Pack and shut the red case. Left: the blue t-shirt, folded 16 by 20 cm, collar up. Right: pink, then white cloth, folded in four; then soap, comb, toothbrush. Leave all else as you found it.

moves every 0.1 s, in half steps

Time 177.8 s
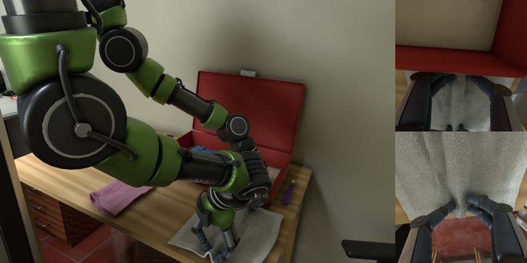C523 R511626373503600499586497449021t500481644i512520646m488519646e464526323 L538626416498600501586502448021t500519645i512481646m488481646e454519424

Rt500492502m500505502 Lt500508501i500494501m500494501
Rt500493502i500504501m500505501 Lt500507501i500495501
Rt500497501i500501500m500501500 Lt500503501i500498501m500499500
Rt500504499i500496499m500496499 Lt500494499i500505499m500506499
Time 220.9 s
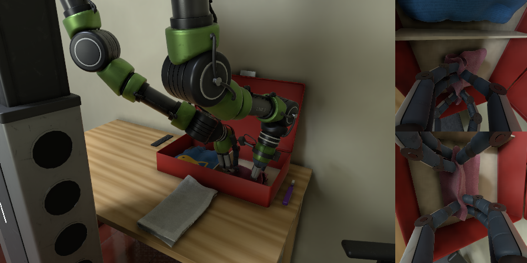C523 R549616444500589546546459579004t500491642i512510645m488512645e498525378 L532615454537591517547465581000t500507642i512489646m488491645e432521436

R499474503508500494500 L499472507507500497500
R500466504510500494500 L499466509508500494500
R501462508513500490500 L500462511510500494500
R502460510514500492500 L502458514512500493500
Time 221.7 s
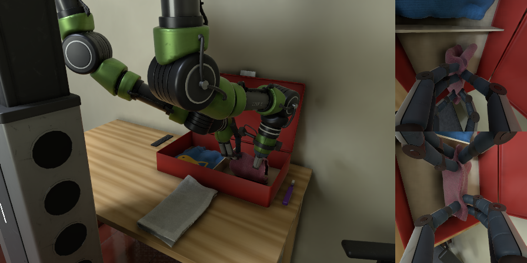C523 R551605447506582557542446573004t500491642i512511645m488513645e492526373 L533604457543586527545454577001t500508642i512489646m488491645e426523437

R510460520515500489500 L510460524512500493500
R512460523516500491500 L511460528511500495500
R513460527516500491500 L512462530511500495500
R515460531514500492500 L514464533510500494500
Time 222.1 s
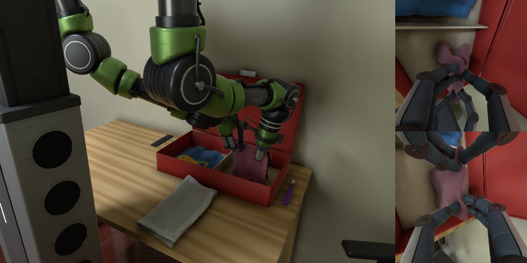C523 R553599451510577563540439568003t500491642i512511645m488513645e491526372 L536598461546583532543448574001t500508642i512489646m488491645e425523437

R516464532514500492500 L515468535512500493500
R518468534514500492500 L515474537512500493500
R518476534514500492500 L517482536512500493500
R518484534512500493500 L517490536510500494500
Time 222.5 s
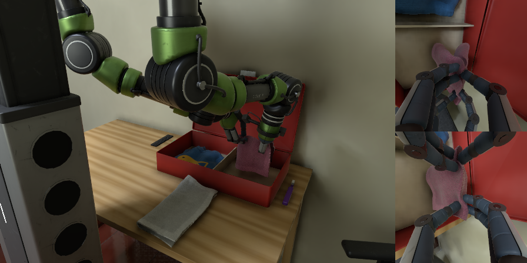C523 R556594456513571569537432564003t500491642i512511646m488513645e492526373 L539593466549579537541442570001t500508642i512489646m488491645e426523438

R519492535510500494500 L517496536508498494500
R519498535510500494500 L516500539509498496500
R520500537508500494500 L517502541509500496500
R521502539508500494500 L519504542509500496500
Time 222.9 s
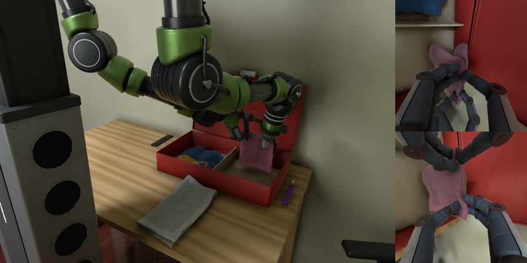C523 R559593462515567573535428560003t500492642i512511646m488513646e494526375 L542593472551576541539437567000t500508642i512489646m488491645e430522438

R521502541508500494500 L519504542508500494500
R521504539507500495500 L516506539507500495500
R516504534507500495500 L515506537507500495500
R511504528 L510508530506500498500
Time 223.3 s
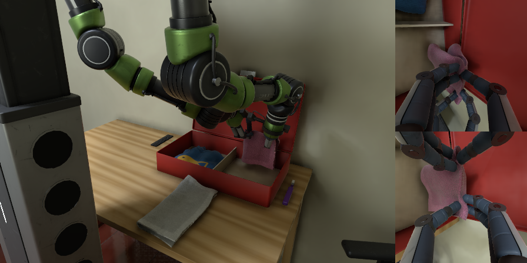C523 R563594468516564575533425557003t500492642i512511646m488513646e498525379 L546594478553572544537433564000t500508642i512489645m488491645e435520440

R508504518 L507506521
L502504514
R500500504502500499500
hold
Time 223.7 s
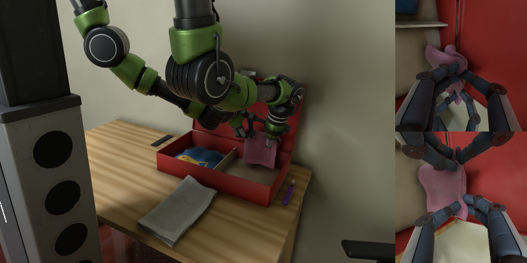C523 R564595471517563576533424556003t500492641i512511646m488513646e500525380 L547594480554571545537432563000t500508642i512489645m488491645e438519441

hold
hold
hold
hold
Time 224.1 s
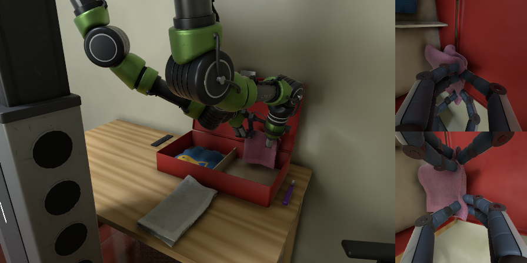C523 R564595471517563576533424556003t500492641i512511646m488513646e500525380 L547594481554571545537432563000t500508642i512489645m488491645e439519441

hold
hold
hold
hold
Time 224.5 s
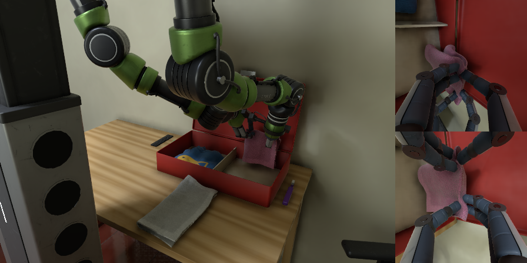C523 R564595471517563576533424556003t500492641i512511646m488513646e500525380 L547594481554571545537432563000t500508642i512489645m488491645e439519441

hold
hold
hold
hold
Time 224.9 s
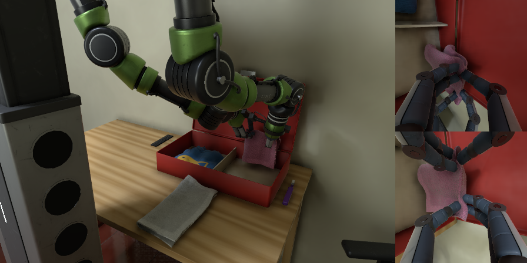C523 R564595471517563576533424556003t500492641i512511646m488513646e500525380 L547594481554571545537432563000t500508642i512489645m488491645e439519441

hold
hold
R496500500 L494502500
R495504498 L494506500
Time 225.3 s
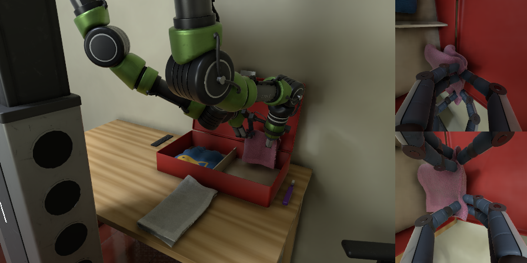C523 R564595471517563576533424556003t500492641i512511646m488513646e500525380 L547594481554571545537432563000t500508642i512489645m488491645e439519441

R493510494 L492512497
R492514490 L491518495
R490520487 L487522490
R488522486 L486522486
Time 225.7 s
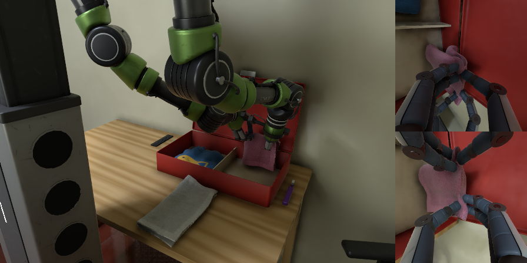C523 R564597470517563576533424556003t500492641i512511646m488513646e499525380 L547597479554571545537432563000t500508642i512489645m488491644e440518440

R486522482 L485522485
R485518480 L484520483
R484516476498500501500 L483518481
R483514475 L482516477
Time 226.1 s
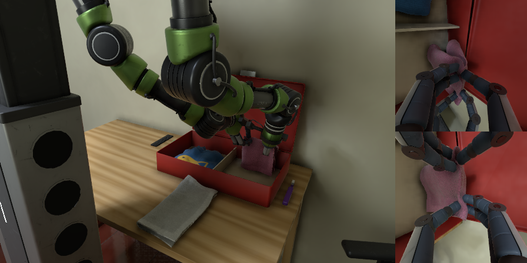C523 R562601467517563576533424556003t500492641i512511646m488513646e498525378 L545600477554571545537432563000t500508642i512489645m488491644e441518439

R482514473 L481516475
R482512473498500501500 L480514474
R482512473 L480514474
R481512471498500501500 L480514474
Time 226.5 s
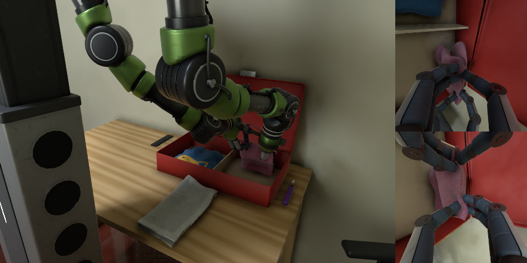C523 R559603462516564575533425557003t500492641i512511646m488513646e495526376 L542603472554571545537432563000t500508642i512489645m488491644e441518438

R481512471498500501500 L480512474
R481512471496500502500 L480512474
R482512473 L480512474
R482512473496500502500 L480512474
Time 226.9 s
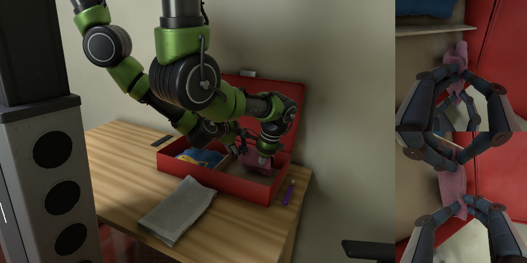C523 R557605458516565574534426558003t500492641i512511646m488513646e493526373 L540605468553571545537432563000t500508642i512489645m488491644e440518436

R482512473496500502500 L480512474
R482512473496500502500 L480512474
R482510473496500502500 L480512474
R482510473494500502500 L480512474498500501500
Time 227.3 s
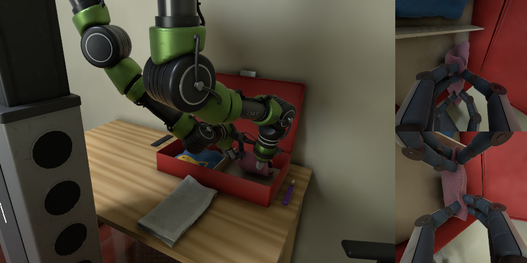C523 R554607454515567573535427559003t500492642i512511646m488513646e491526371 L537607463554571545537432563000t500508642i512489645m488491644e440518434

R482510473 L481512475
R482510473494500502500 L481512475
R485510474 L481512475
R486508478496500502500 L484510478
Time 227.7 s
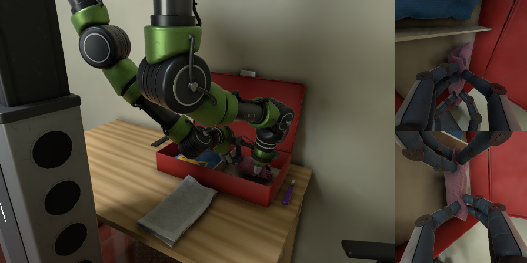C523 R552609449514569571536430561003t500492642i512511646m488513646e488526370 L535609459553572545537433564000t500508642i512489645m488491644e440518433

R490506482 L487506484
R493504488 L491504489
L493502494
R496500495
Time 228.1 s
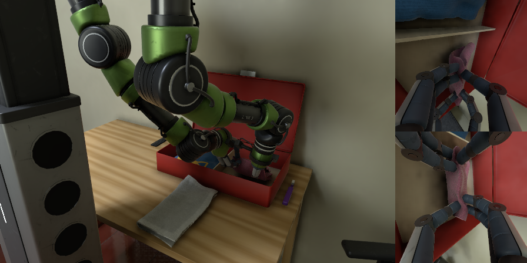C523 R550611447513570570536430562003t500491642i512511646m488513646e487526369 L533610457553572545537433564000t500508642i512489645m488491644e440518432

hold
hold
hold
hold
R499496498t500515493i500485493m500484493 L496498500498498501500t500487493i500513494m500511495
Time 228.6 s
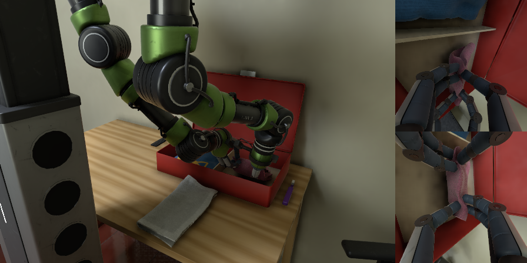C523 R550611447513570570536430562003t500491642i512511646m488513646e487526369 L533611457553572545537433564000t500508642i512489645m488491644e440518432

R498496496498500501500t500514494m500485494 L495496498t500489495i500512495m500510496
R497494497t500509497i500490496m500489496 L494494496498500501500t500493498i500508497m500506498
R496494495t500498501i500500499m500499499 L494494496498500501500t500503501i500499499m500497500
R496494495t500488503i500509501m500507501 L494496496t500512503i500491501m500489502
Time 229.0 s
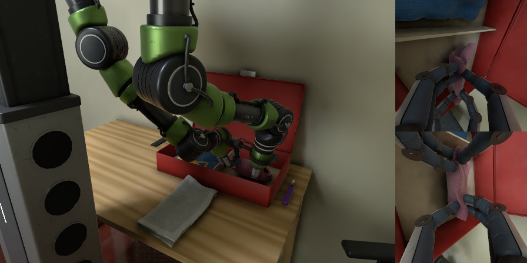C523 R550610446513570570536431563007t500489643i512512646m488514646e487525368 L533610456553573544537434565005t500510643i512488646m488489645e438519432

R496494495t500490503i500507501m500506501 L494496496496500502500t500510503i500494501m500492502
R496494495t500483502i500514501m500513501 L496494495t500517502i500486501m500485501
R494494496498500501500t500493501i500506500m500505500 L496494495t500506500i500495500m500495500
R494494496t500490500i500510500m500510500 L496494495498500501500t500511500i500489500m500489500
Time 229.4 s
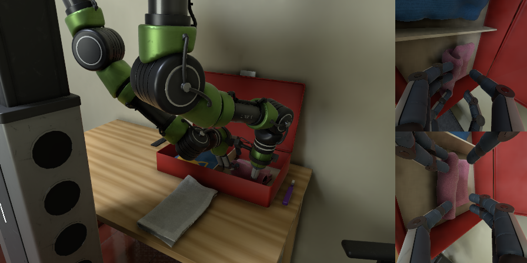C523 R550609445513571569537432563031t500475646i512523647m488523647e486525368 L532609456552574543538435566030t500524645i512477647m488477647e436520432

R494494496 L493494494t500506500
R494490496498500501500 L496490495496500502500i500494500m500494500
R493486494496500502500i500503500m500503500 L496488495497500503500t500503500m500497500
R490476491494500502500t500499500i500502500 L493478494493500505500
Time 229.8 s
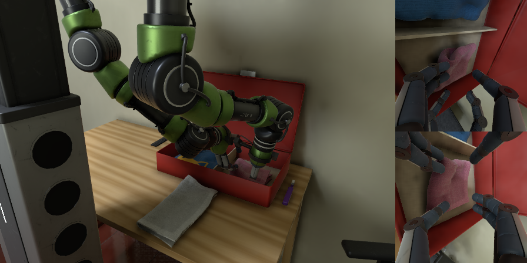C523 R549608445513572568537433564042t500470645i512529647m488529647e485525367 L532608455551575542539437567042t500530646i512471647m488471647e433521433

R486468488492500506500t500499500i500502500m500502500 L487470490490500506500t500502500i500499500m500499500
R480462484490500506500t500499500m500501500 L484464487486500508500t500501500m500499500
R474464480488500507500t500499500 L478464483484500509500i500499500
R468470476486500508500 L474470480484500509500
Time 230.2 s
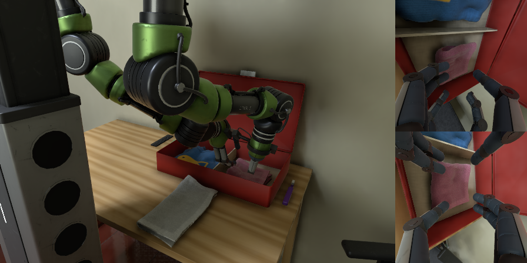C523 R546603442510576564539438568044t500469645i512530647m488530647e484525366 L529603453547580536541444571044t500531646i512470647m488470647e424523435

R463478474486500508500 L468476476482500510500
R458484472486500508500 L463482474482500510500
R453488470488500507500 L458486472482500510500
R450490469488500507500 L451490471482500510500
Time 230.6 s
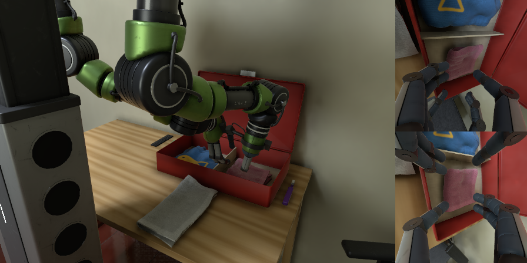C523 R540600437507581558542445572044t500469645i512530647m488530647e481525363 L524600448543586528544453577044t500531646i512470647m488470647e416525436

R446492468488500507500 L448490468482500510500
R446492468488500507500 L445492467482500510500
R444494469488500507500 L443494467483500511500
R448496469488500507500 L446496468483500511500
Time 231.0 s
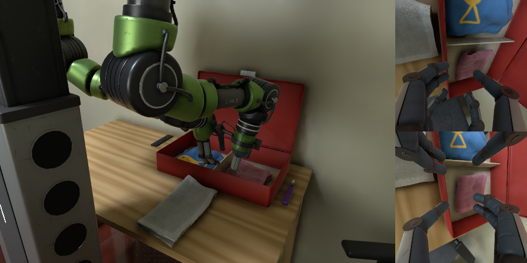C523 R531599432504585552544452576044t500469645i512530647m488530647e477523358 L515599443538591519546464581044t500531646i512470647m488470647e408526438

R448500469486500508500 L448498469482500510500
R450502469486500508500 L448500469484500509500
R448504469486500508500 L448502469486500508500
R448506469488500507500 L448506468486500508500
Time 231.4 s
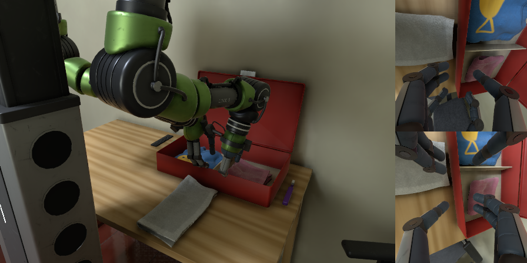C523 R523600427500589545546460579044t500469645i512530647m488530647e475522354 L507600438533594511548473583044t500531646i512470647m488470647e402526440

R448510469488500507500 L446508468486500508500
R450512469488500507500 L446512468486500508500
R450514469489498509500 L448514469488502507500
R453516470489500509500 L450516469488500507500
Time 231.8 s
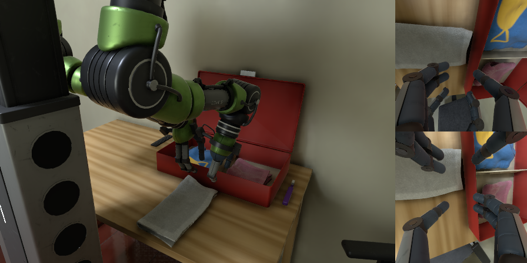C523 R515602422496592539547467582044t500469645i512530647m488530647e474521350 L498602432530595504549481585044t500531646i512470647m488470647e396525441

R453518470489500509500 L453518470488500507500
R456518473488500507500 L454520472486500508500
R459520474486500508500 L458522472486500508500
R461524475486500508500 L461524473486500508500
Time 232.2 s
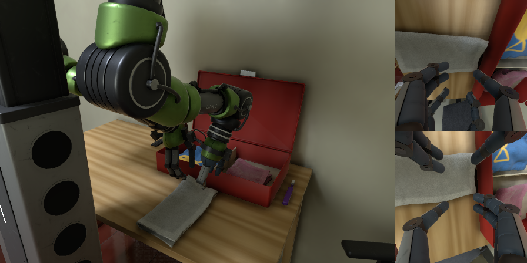C523 R508605417492594533549475584044t500469645i512530647m488530647e474520347 L491605427525597497550490586044t500531646i512470647m488470647e392525443

R466530475486500508500 L464528476486500508500
R468536476484500509500 L467536477485500511500
R470540480484500509500 L467542479485500511500
R473542483486500508500 L473544481486500508500
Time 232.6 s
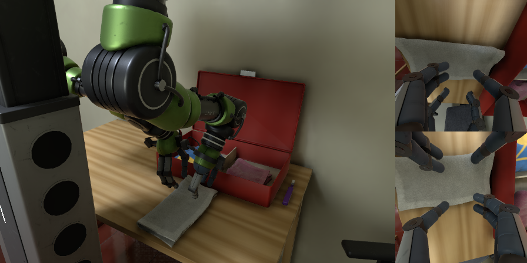C523 R503611413488596525550485585044t500469645i512530647m488530647e476521347 L485611424520597489550499587044t500531646i512470647m488470647e391525444

R479540485488500507500 L476542484488500507500
R484532487490500506500 L482534488492500506500
R488522492 L487524490493500505500
R494512496
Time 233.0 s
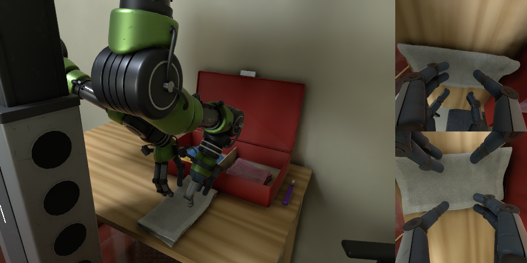C523 R500616411485597519550491586044t500469645i512530647m488530647e478522349 L483616421517597484550505587044t500531646i512470647m488470647e392525444

hold
hold
L500500500
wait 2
R499502498 L500502500
R499504498 L499504498
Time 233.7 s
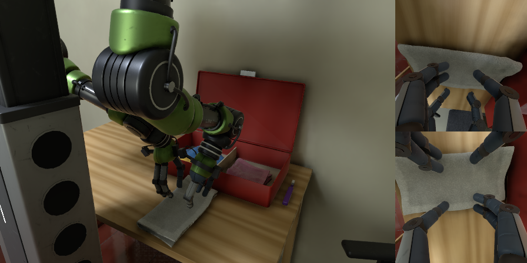C523 R500617411484597519550491586044t500469645i512530647m488530647e478522350 L483617421517597484550506587044t500531646i512470647m488470647e392525444

R499510498498500501500 L499510498
R499516498 L499516498500502500500
R499522498 L499522498
R499526498499500503500 L499526498
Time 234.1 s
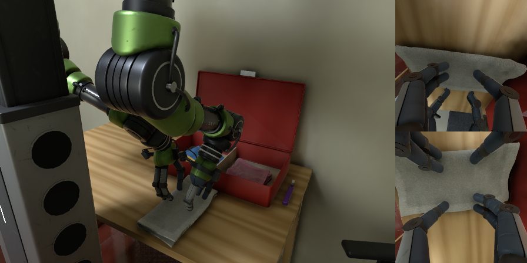C523 R500620411484597518550492586044t500469645i512530647m488530647e479522351 L483620421517597484551506586044t500531646i512470647m488470647e393525443

R498528496497500503500 L498528496
R499526498 L498528496
R499524498498502501500 L498526496499502498500
R498522496498502501500 L499522498
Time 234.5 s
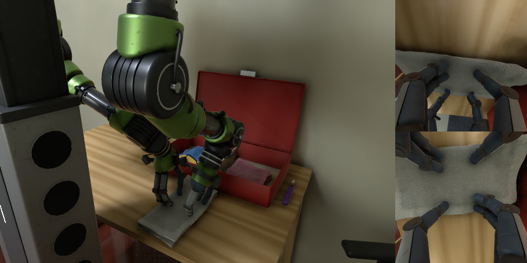C523 R500624410483597517551494586044t500469645i512530647m488530647e480523353 L483624421517597483551506586044t500531646i512470647m488470647e395525442

R498518496 L499516498
R499512498 L499512498
hold
hold
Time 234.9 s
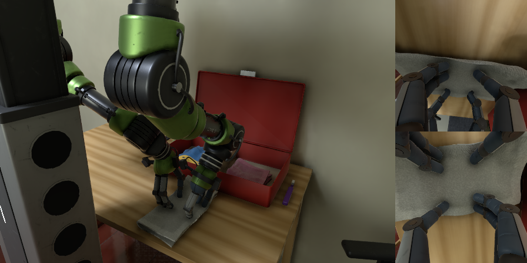C523 R500625410482597517551494586044t500469645i512530647m488530647e481523355 L483625420518597483551505586044t500531645i512470646m488470647e396525442

Li500499500
hold
Rt500498501
hold
Rt500502500i500498500m500498500 Lt500498500i500501500m500502500
Rt500507499i500494499m500495499 Lt500493499i500505500m500506499
Rt500511497i500491498m500491498 Lt500488497i500509499m500509498
Rt500510498 Lm500509498
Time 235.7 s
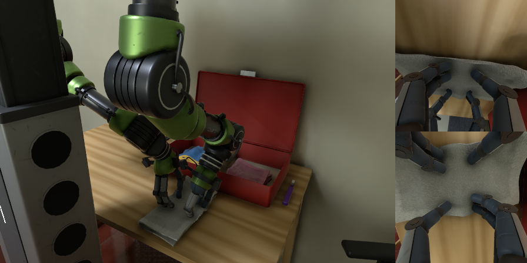C523 R500626410482597517551494586032t500476644i512524646m488526645e481523355 L483626420518597483551505586032t500524644i512474646m488476646e396525442

R500504500t500510497i500492498m500491498 Lt500489497i500510498m500509498
Rt500505500i500496500m500495500 Lt500495499i500507499m500505499
Rt500502500 Lt500498501i500504500m500503500
Rt500499501i500500501m500499501 Lt500501502m500500501
Rt500499501i500500501 Lt500502502m500499501
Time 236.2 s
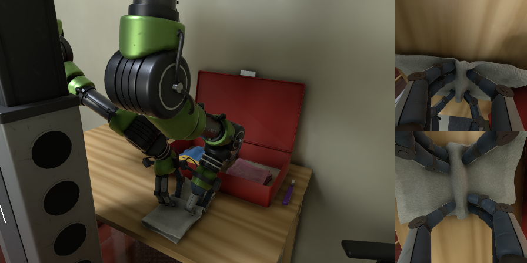C523 R500626410483597517551494586022t500481643i512520645m488520645e481523355 L483626420518597483551506586021t500519644i512480645m488481645e396525442

Rt500498502m500500501 L496504502501500502500t500503501i500499501m500497501
Rt500501501i500498500m500498501 Lt500505502i500499501m500497501
Rt500503500i500497499m500497500 L496504502499500503500t500505502i500498502
R497504499502500499500t500507498i500494498m500493499 Lt500501501i500499501m500500501
Rt500507498i500494499 Lt500493498i500504499m500506498
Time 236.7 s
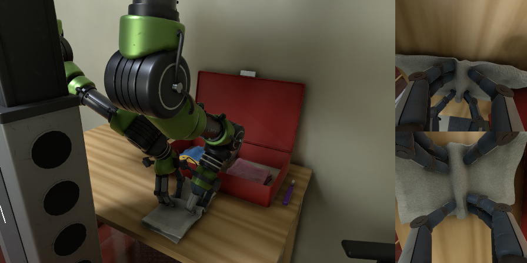C523 R500626410483597517551494586018t500483644i512517645m488519645e481523355 L483626420517597483551507586025t500521645i512480646m488479646e396525442

Rt500511496i500491498m500490498 L496506502t500485494i500510497m500513496
R499504498502502499500m500491498 L496506502498500501500t500477490i500517494m500518493
Rt500510496i500491497m500489497 Li500516495m500516495
Rt500507498i500493498m500492498 L496504502498502501500t500486494i500513496
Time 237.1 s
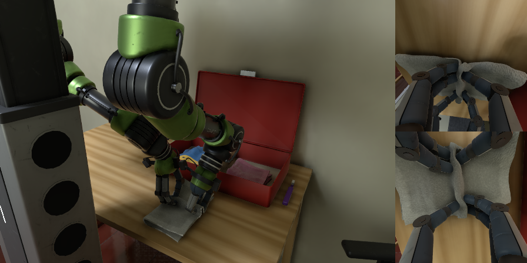C523 R500626410483597519552492585007t500489642i512512644m488514644e480523354 L483626420517597482551507586003t500507640i512487643m488488643e396525442

R498502496501500497500t500511495i500490496m500489496 L497504503499502503500i500512496m500513496
Ri500490497 Li500512496
R498504496501500497500t500515493i500487495m500486495 L497504503499500503500t500488495i500513495m500513494
R499504498502502499500t500516493i500486495m500485495 Li500514495m500514494
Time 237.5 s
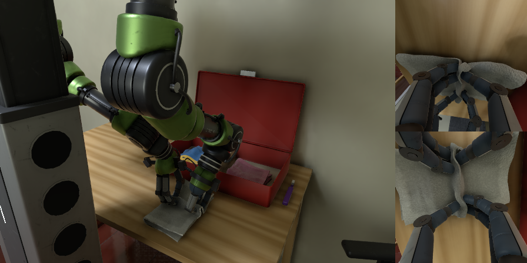C523 R500626410484597519552491585005t500490642i512511644m488513644e480523353 L483626420516597481552509585001t500507640i512487644m488489645e396525442

R499504498502502499500t500516492i500486494 L494504502498500501500t500487494
R498502496502502499500t500516492m500485494 L494504502496500502500
Ri500486494m500484494
R498504496502500499500 L494504502497502503500i500514495
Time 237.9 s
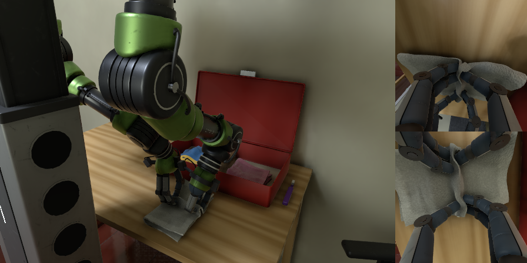C523 R500626410485597521552490585004t500490642i512511644m488512645e479523353 L483626420515597479552511585001t500506640i512488644m488489645e396525442

R501504497504500498500
Rt500517492 L496506502499502503500
L496506502499500503500t500487494m500515494
R499504498501502497500i500485494
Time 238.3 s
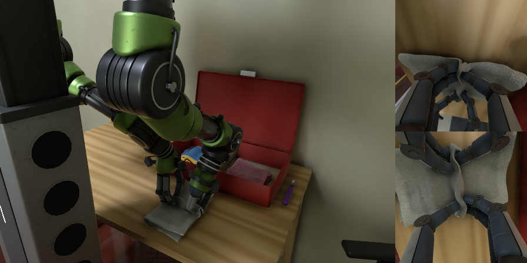C523 R500626410486596523552488585004t500490642i512511644m488512645e479522352 L483626420514596477553512584001t500506640i512488644m488489645e396525441

Li500515494
Lt500486493m500515493
hold
L494506502500500500500
hold
